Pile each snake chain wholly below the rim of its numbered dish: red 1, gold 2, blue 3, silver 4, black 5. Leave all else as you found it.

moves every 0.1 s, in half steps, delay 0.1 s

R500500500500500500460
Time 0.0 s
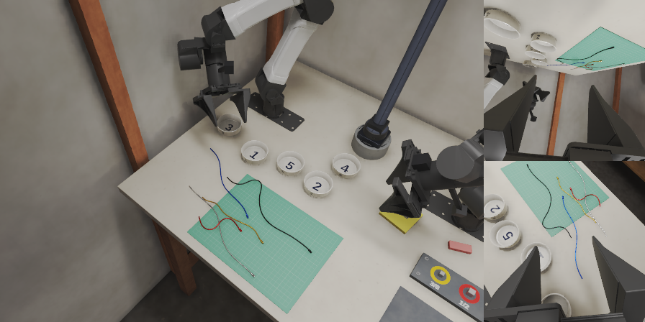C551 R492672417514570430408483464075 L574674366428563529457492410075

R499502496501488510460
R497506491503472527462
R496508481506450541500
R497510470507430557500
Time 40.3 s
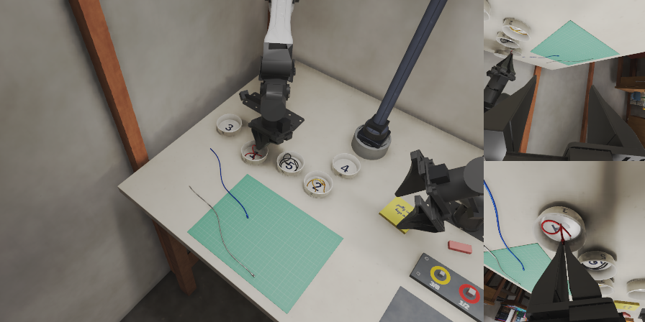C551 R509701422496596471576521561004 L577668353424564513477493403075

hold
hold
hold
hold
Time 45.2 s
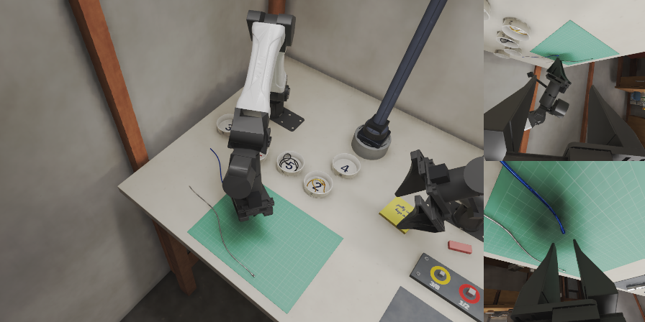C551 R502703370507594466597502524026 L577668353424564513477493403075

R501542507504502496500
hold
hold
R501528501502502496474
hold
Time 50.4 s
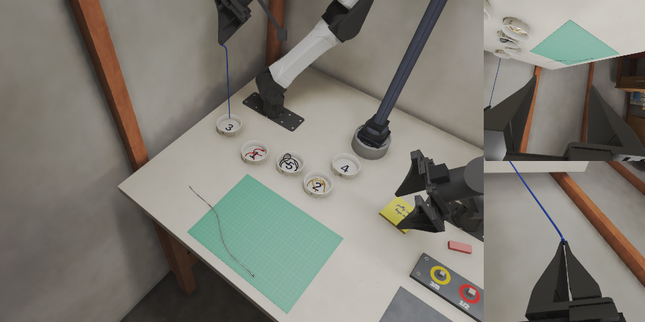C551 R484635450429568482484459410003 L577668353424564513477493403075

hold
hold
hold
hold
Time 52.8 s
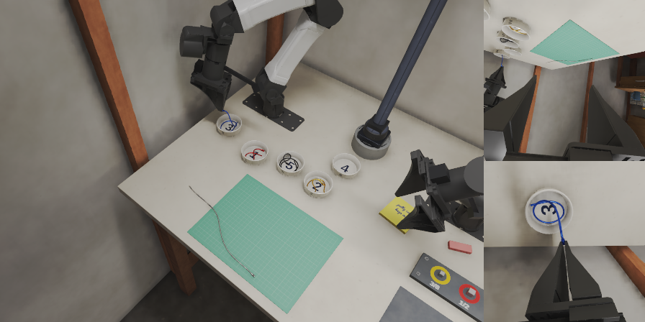C551 R484692447477597491474485405003 L577668353424564513477493403075

R530584485500486503500
R524570494501492499500
R511550498501496499500
hold
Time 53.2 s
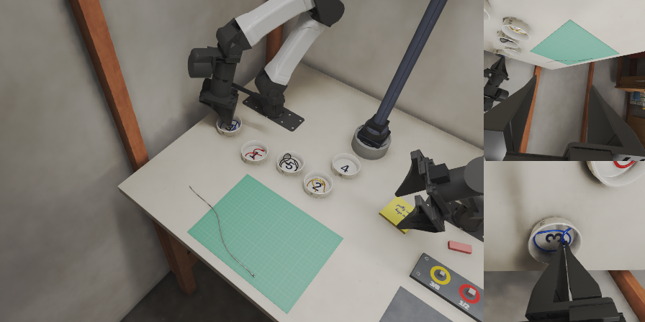C551 R489702446479597490480486403003 L577668353424564513477493403075

hold
hold
hold
hold
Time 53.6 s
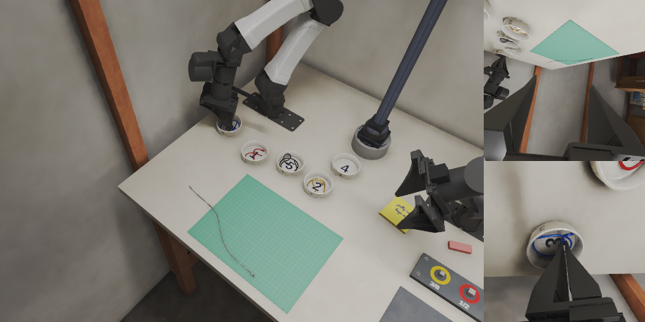C551 R488704446479597489481485403003 L577668353424564513477493403075

R503508500501500499510
hold
hold
hold
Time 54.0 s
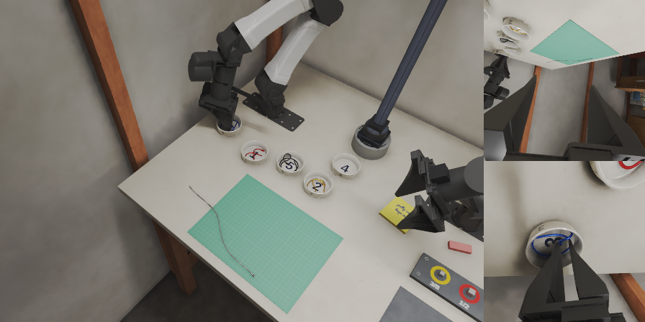C551 R488704446479597489481485403013 L577668353424564513477493403075

hold
hold
hold
hold
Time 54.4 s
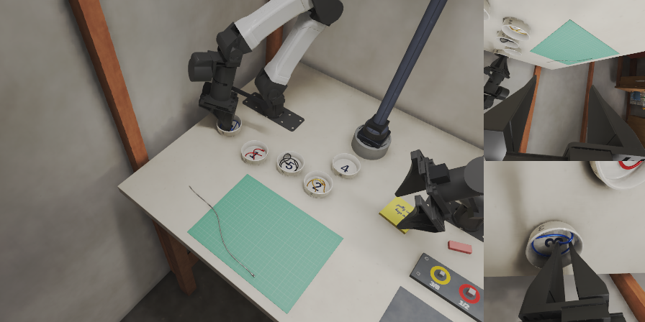C551 R488704446479597489481485403013 L577668353424564513477493403075

hold
hold
hold
hold
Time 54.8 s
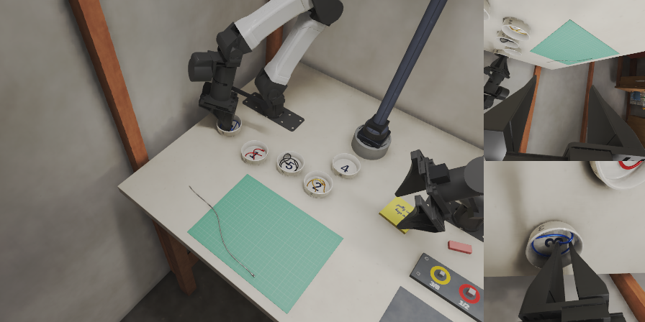C551 R488704446479597489481485403013 L577668353424564513477493403075

R510474502503496497500
R511440498503486494500
R494404476502466496500
R468374445497442503500
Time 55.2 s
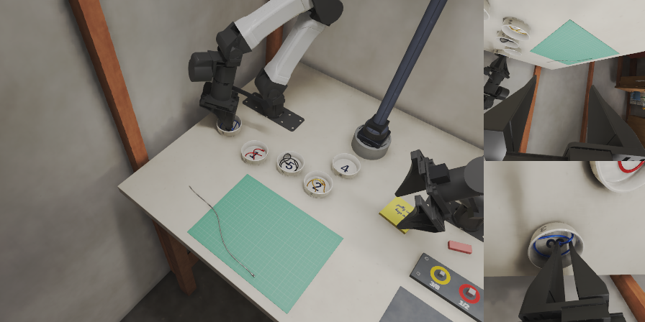C551 R489700445481598490483486402013 L577668353424564513477493403075

R442374409494416508500
R436396379495398510500
R438422355497386508500
R444442338497380511500
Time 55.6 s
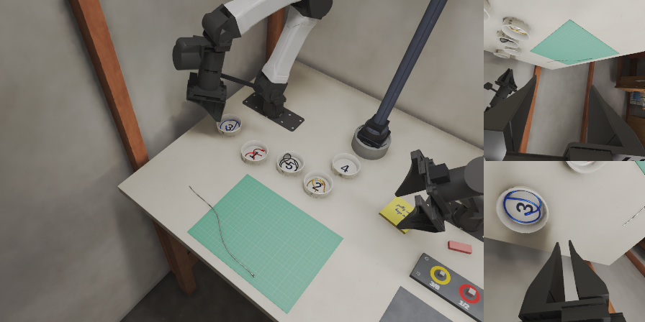C551 R479684432480596481518484403013 L577668353424564513477493403075

R454456320495378513500
R466468309494376514500
R483480301492378515500
R499492298491380517500
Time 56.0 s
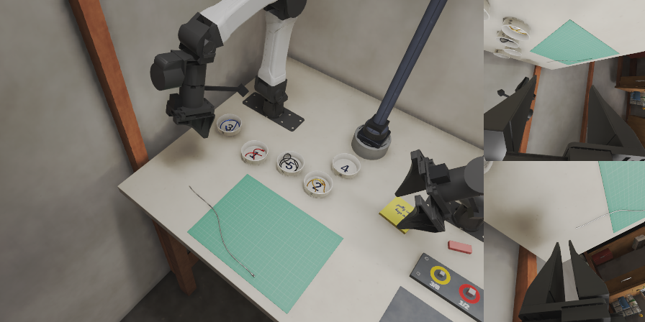C551 R473679408487595471564486424013 L577668353424564513477493403075

R515504297491384517500
R530512296488386517500
R546522300488390517500
R560528304487394515500
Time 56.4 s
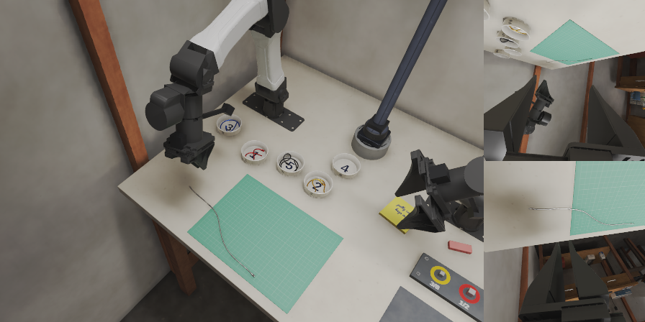C551 R475679385496594465590489458013 L577668353424564513477493403075

R576538310487396515500
R592544317485400514500
R605552332488404511500
R616560346490410510500
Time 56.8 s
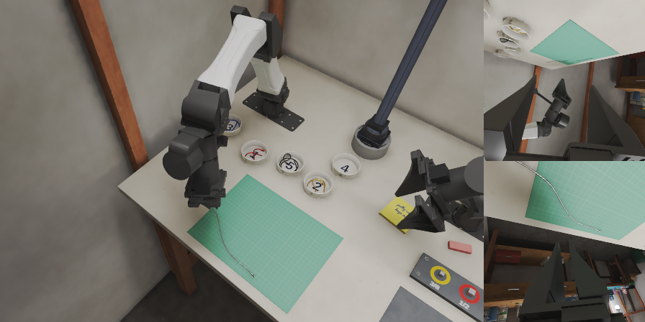C551 R486684358507592461600495505013 L577668353424564513477493403075

R617568359493420507500
R617574373496430504500
R597576393498446504500
R572572413500462503500
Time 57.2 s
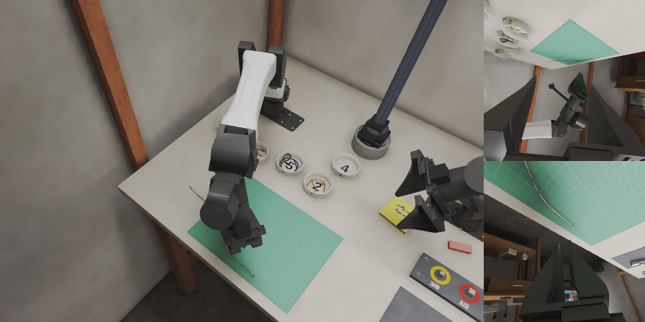C551 R500691341515591460594499534013 L577668353424564513477493403075

R546556443
hold
R512522489
hold
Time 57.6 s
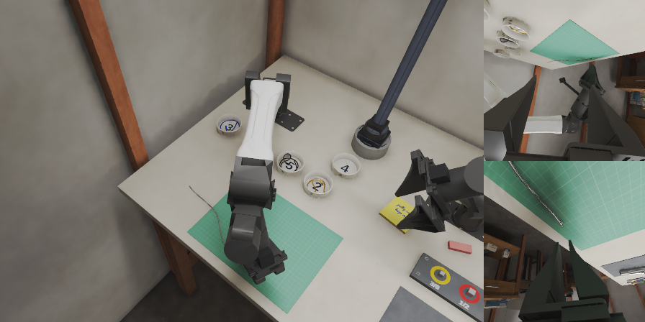C551 R507698332518591462589501545013 L577668353424564513477493403075

R501508499501496499512
R495514494496498498500
R486522491493500498500
R486532494
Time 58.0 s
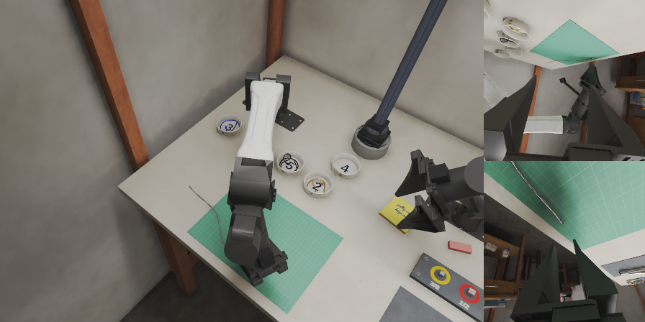C551 R506698331518590461589501545025 L577668353424564513477493403075

R489540497
R489534500494500500500
R490522495493500498500
R493508493
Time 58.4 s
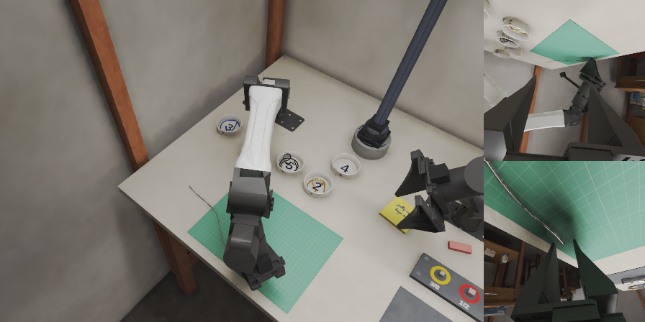C551 R506705333519591463589500545025 L577668353424564513477493403075

hold
hold
R493508493494500500475
hold
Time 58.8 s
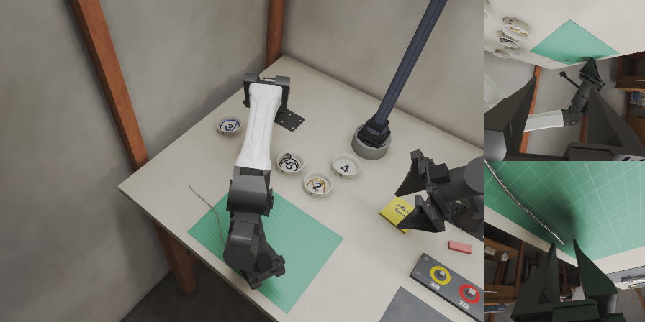C551 R506705333519590462589500545023 L577668353424564513477493403075

hold
R494508497
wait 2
R508478514500504500500
R520444530503510500500
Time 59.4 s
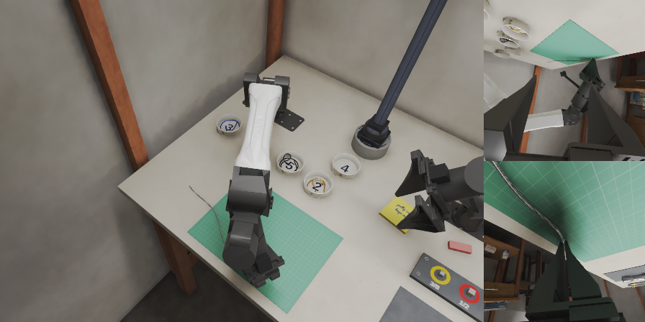C551 R505705332519590460589501545003 L577668353424564513477493403075

R535400546499514501500
R548354559494516503500
R557312567487516504500
R563292570481516504500
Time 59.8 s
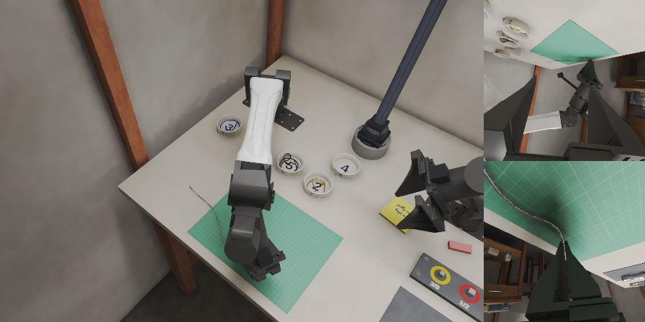C551 R508698337517590461591500541003 L577668353424564513477493403075

R564294577480516502500
R560310587482518501500
R555322591484520501500
R555326591483520499500
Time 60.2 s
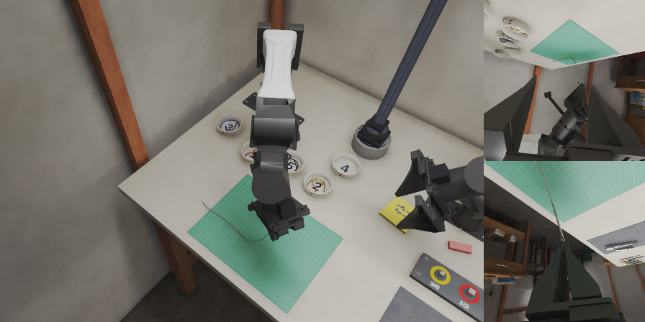C551 R516672342515585449592506538003 L577668353424564513477493403075

R555330588482518501500
R553332582479516501500
R546340572477516499500
R539354568479516498500
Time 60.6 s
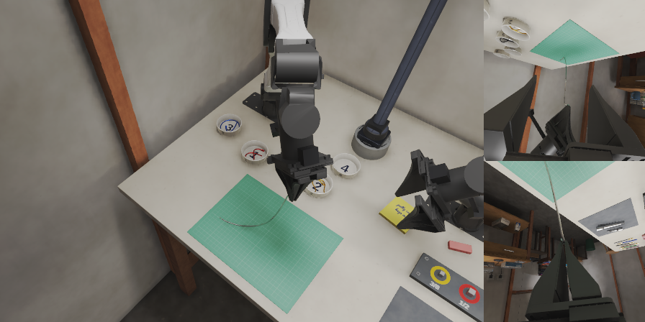C551 R524649353512579440594510531003 L577668353424564513477493403075

R532376569483516497500
R532394572487516495500
R544402582487512493500
R562404592489508488500
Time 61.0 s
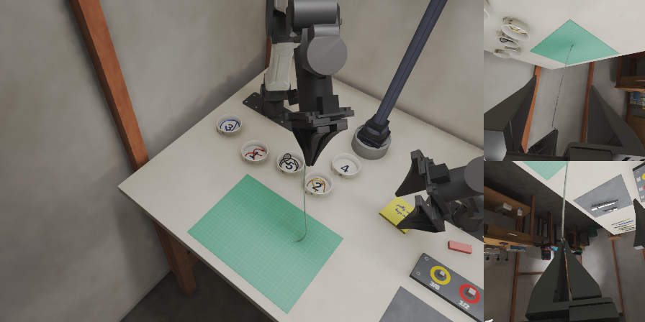C551 R530632359510573432596511526003 L577668353424564513477493403075

R589416609491502484500
R611430624495496480500
R626450634499490476500
R630468641504486475500
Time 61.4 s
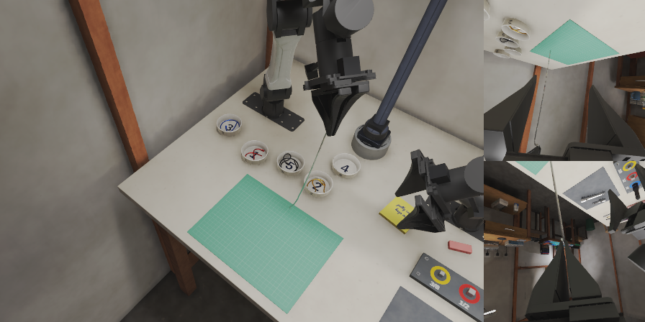C551 R539624369514569429596508527003 L577668353424564513477493403075

R623490645509484475500
R612504642512482475500
R594506632512482478500
R574504620509484480500
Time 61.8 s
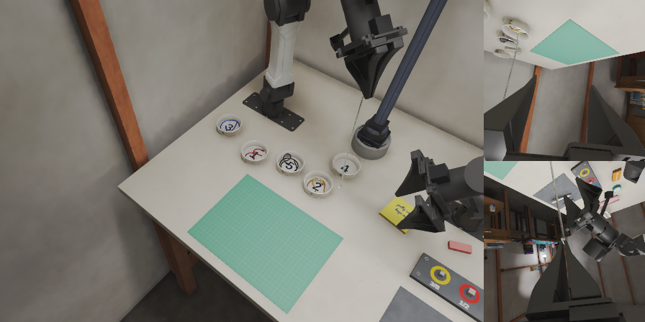C551 R560619389532567433592496539003 L577668353424564513477493403075

R555500599508488485500
R540500578505490487500
R524500552
hold
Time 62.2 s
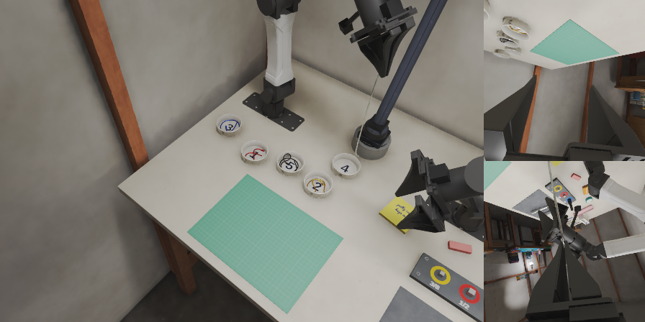C551 R568619402542566438588489547003 L577668353424564513477493403075

hold
hold
hold
hold
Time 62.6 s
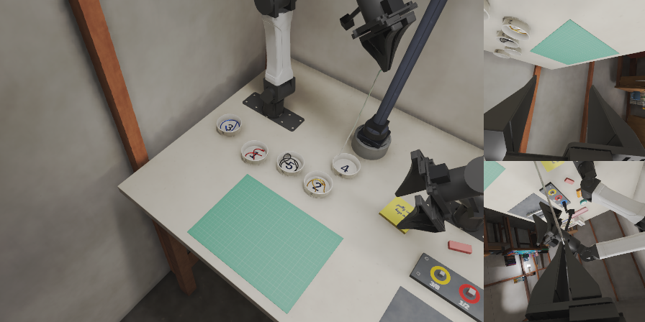C551 R569619405544566439587486548003 L577668353424564513477493403075

hold
hold
hold
hold
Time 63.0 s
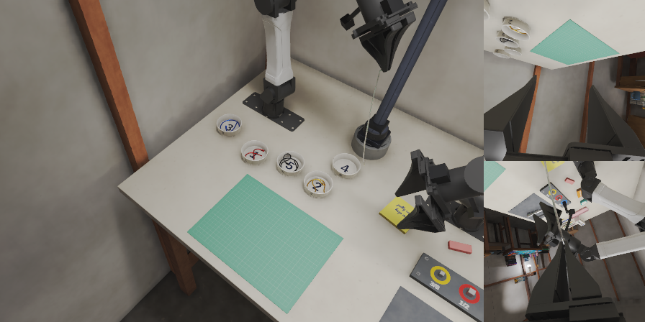C551 R569619405544567439587486547003 L577668353424564513477493403075

hold
hold
hold
hold
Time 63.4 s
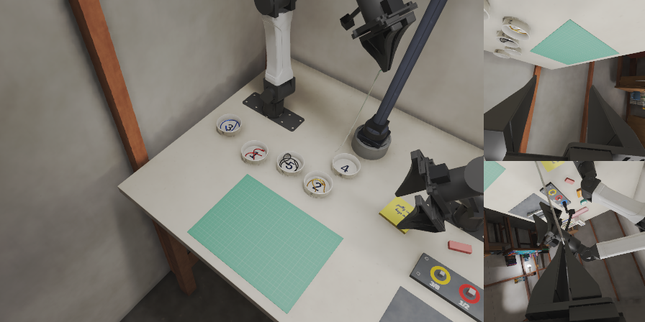C551 R569619405544567439587486547003 L577668353424564513477493403075

hold
hold
hold
hold
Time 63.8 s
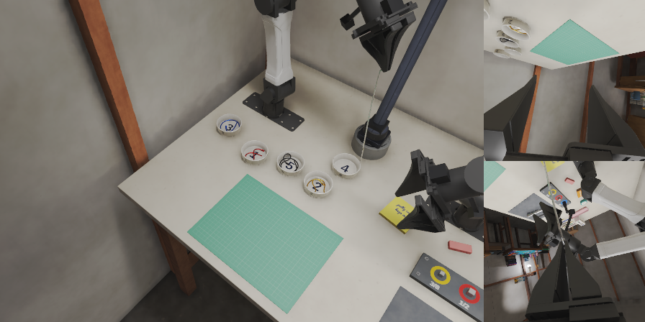C551 R569619405544567439587486547003 L577668353424564513477493403075

hold
hold
hold
hold
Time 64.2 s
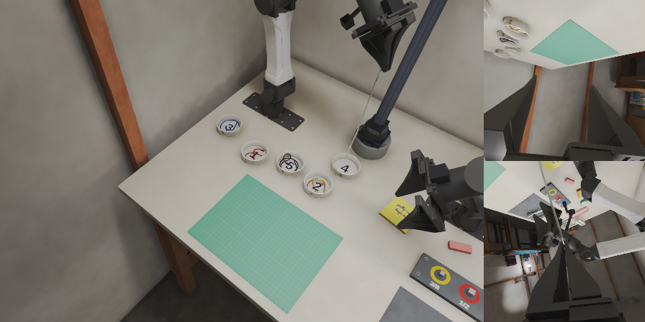C551 R569619405544567439587486547003 L577668353424564513477493403075

hold
hold
hold
hold
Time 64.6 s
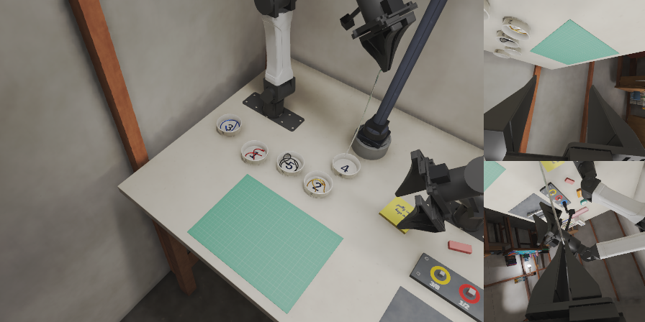C551 R569619405544567439587486547003 L577668353424564513477493403075

hold
hold
hold
hold
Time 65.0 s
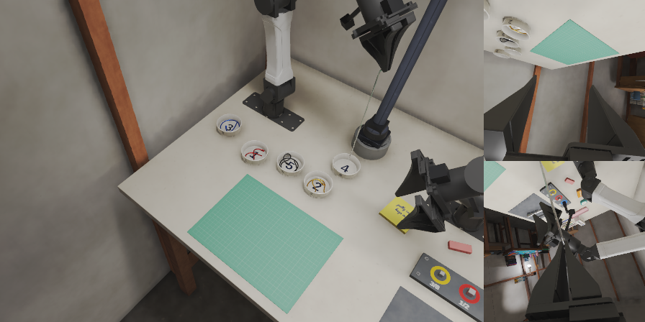C551 R569619405544567439587486547003 L577668353424564513477493403075

hold
hold
hold
hold
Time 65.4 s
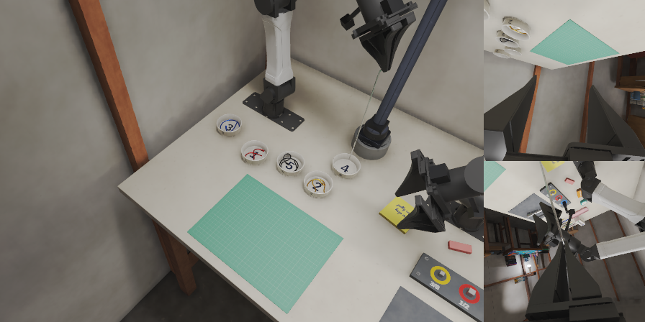C551 R569619405544567439587486547003 L577668353424564513477493403075

R498500504
R500516503504502504500
R501544501512500510500
R496566496517502515500
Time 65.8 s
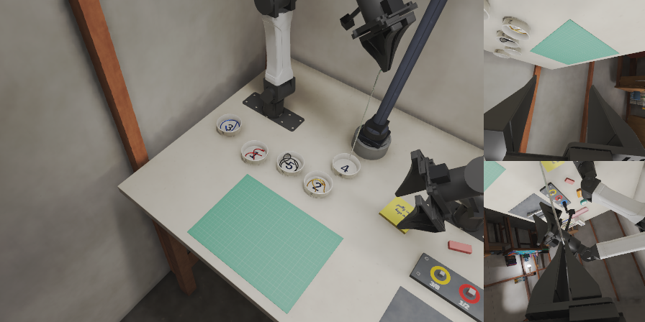C551 R569620405543567439587486547003 L577668353424564513477493403075

R486578488518508513500
R485590476519510515500
R494602464521510516500
R511606462521504516500
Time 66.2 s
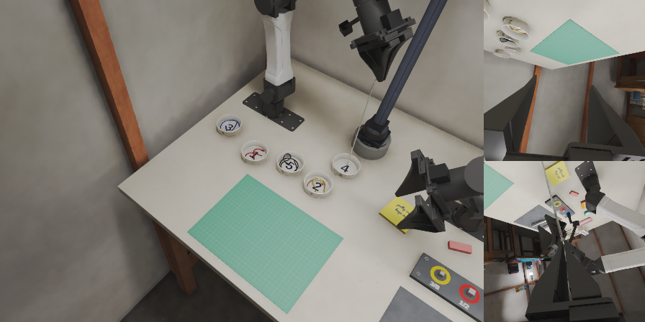C551 R568628405539574445588488546003 L577668353424564513477493403075

R533610471524496516500
R546614487525490518500
R544614506525486518500
R530604524522486515500
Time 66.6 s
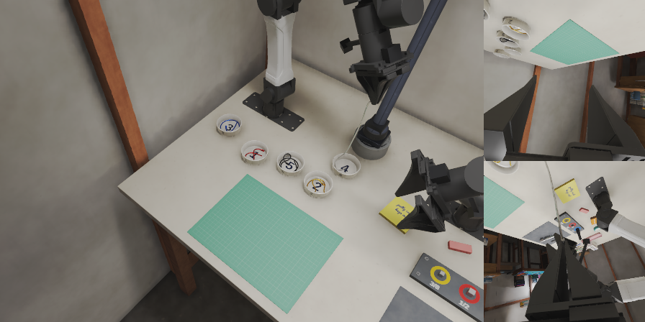C551 R570643402531583454590491544003 L577668353424564513477493403075

R513592534518488513500
R494592525517496512500
R481602507519504512500
R478606488517510509500
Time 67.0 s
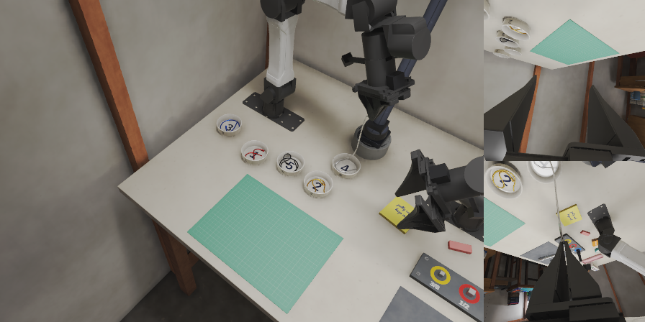C551 R572655406526589463588493547003 L577668353424564513477493403075

R477604470513514507500
R486606456508514503500
R499610449
R518610455501502499500
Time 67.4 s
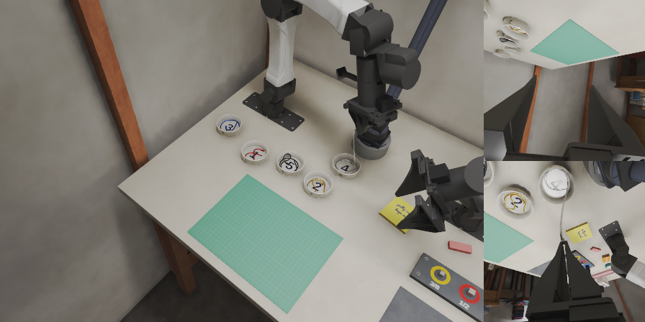C551 R567670405518594470591495541003 L577668353424564513477493403075

R539608469497494497500
R550600486495488494500
R552592506492482491500
R540590525492482491500
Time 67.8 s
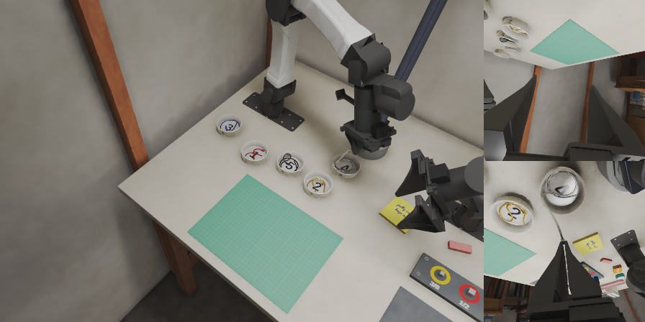C551 R569683402517594471591496541003 L576668353424564513477493403075

R516594540495486494500
R497592541500490497500
R490582536503492500500
R496560523501494499500
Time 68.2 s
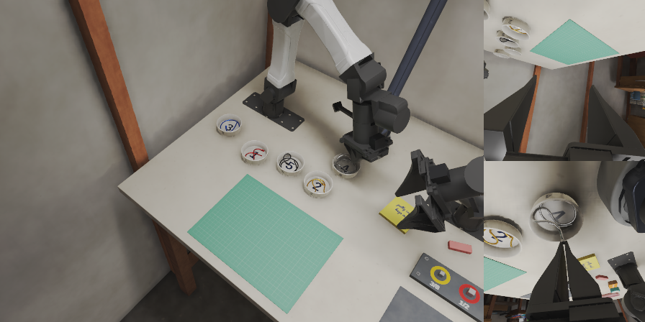C551 R570698408517595474589496546003 L577668353424564513477493403075

hold
hold
R513512499
hold
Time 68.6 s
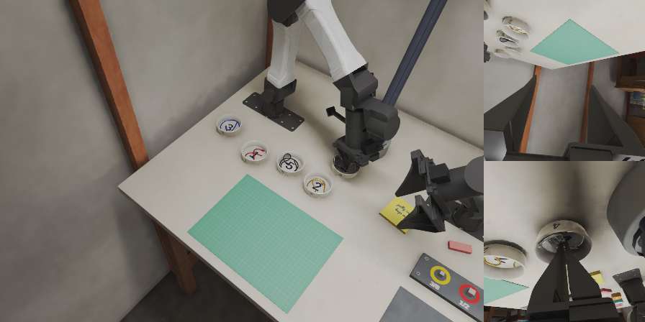C551 R569702410517595475589496546003 L577668353424564513477493403075

R507510504501496499500
hold
R504510507503496500510
hold
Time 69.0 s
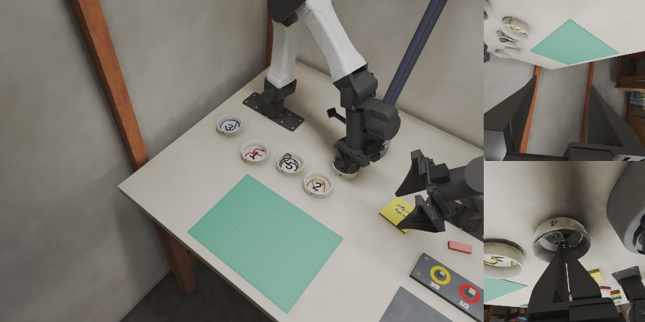C551 R570702409518595473589496546003 L577668353424564513477493403075

hold
hold
hold
hold
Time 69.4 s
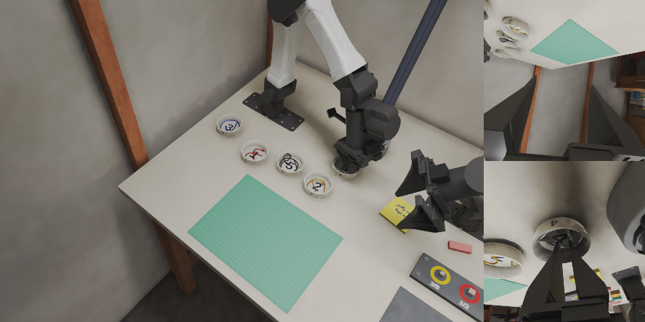C551 R570702409518595473589496546013 L577668353424564513477493403075

hold
hold
hold
hold
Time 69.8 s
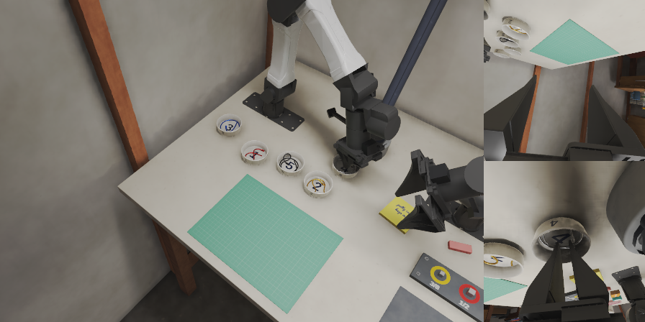C551 R570702409518595473589496546013 L577668353424564513477493403075

hold
hold
hold
hold
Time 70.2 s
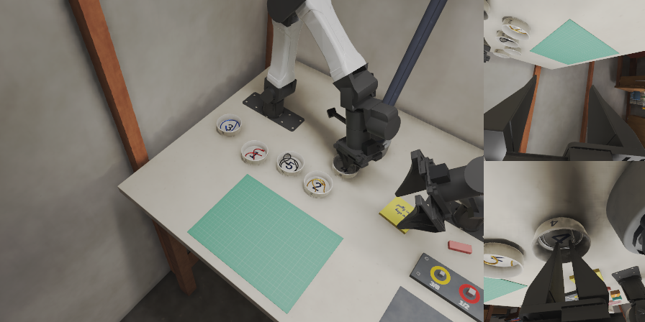C551 R570702409518595474589496546013 L577668353424564513477493403075

hold
hold
hold
hold
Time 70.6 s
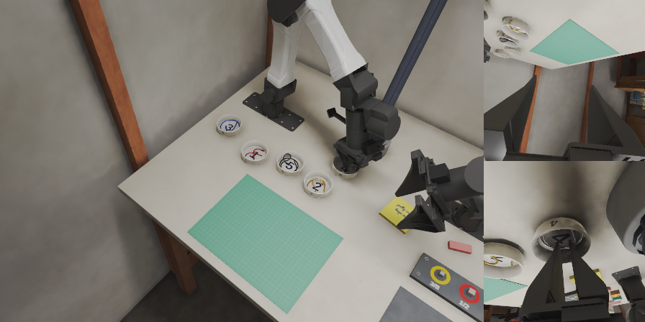C551 R570702409518595474589496546013 L577668353424564513477493403075

hold
hold
hold
hold
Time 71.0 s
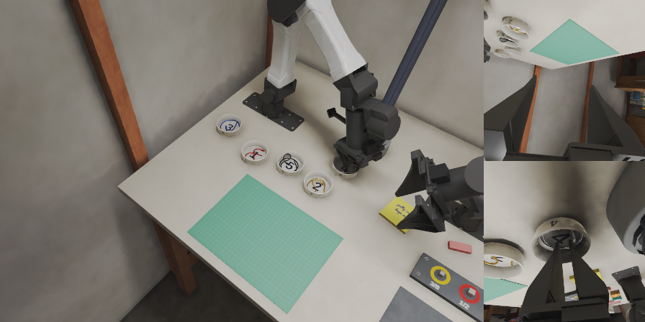C551 R570702409518595474589496546013 L576668353424564513477493403075

hold
hold
hold
hold
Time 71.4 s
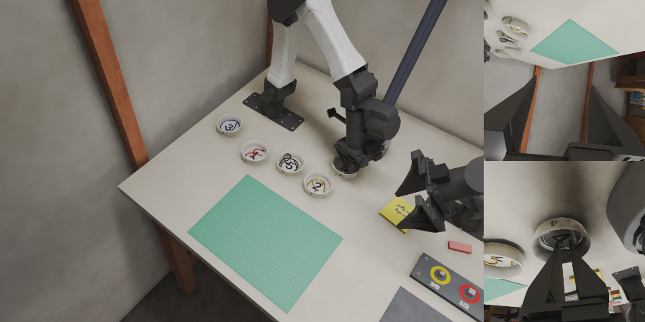C551 R570702409518595474589496546013 L576668353424564513477493403075

R501502510
R490468518510496505500
R478426523514498506500
R473374509513504505500
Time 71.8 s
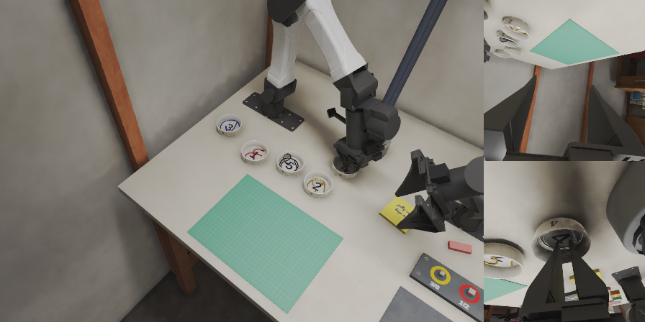C551 R570702409518595474589496546013 L576668353424564513477493403075

R477326481503510497500
R479318460495514491500
R470340457493516490500
R467394476499514496500
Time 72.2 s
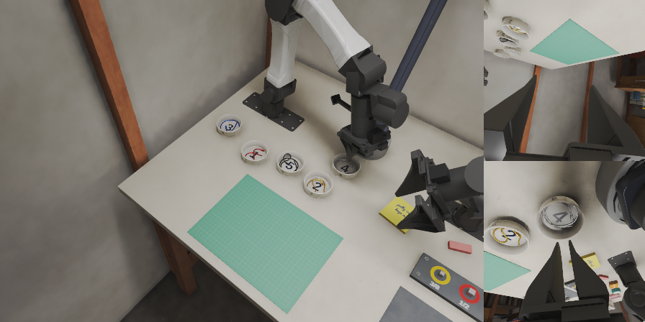C551 R569683404519594472590495542013 L576668353424564513477493403075

hold
R478474512507502502500
hold
hold
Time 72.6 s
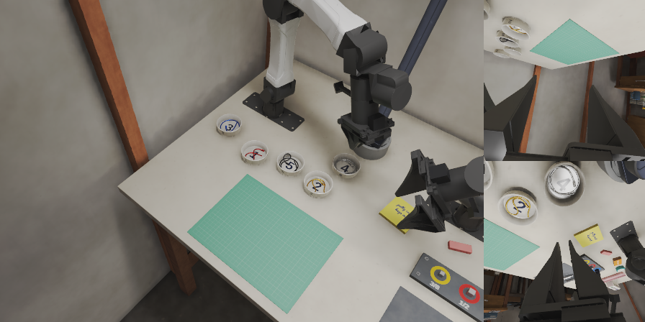C551 R565674402518594471593494538013 L576668353424564513477493403075

hold
R499488501
hold
hold
